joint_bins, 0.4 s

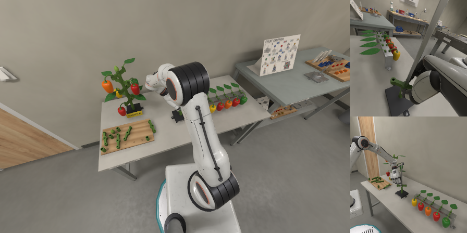R joints -23 35 93 -65 96 138, 610 48 140, 26 -21 -94, -55 -84 3, 13, tips 23 42 177, 22 88 178, 10 64 89, -14 61 80, -31 59 72. Torso joints 463. Base. Camera 16 150 801, 60 -6 -80, -9 -100 0

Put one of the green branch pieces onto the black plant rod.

128 128 128 128 128 128 40 127 123 128 128 134 128 128 127 133 128 125 135 127 127 131 128 128 128 128
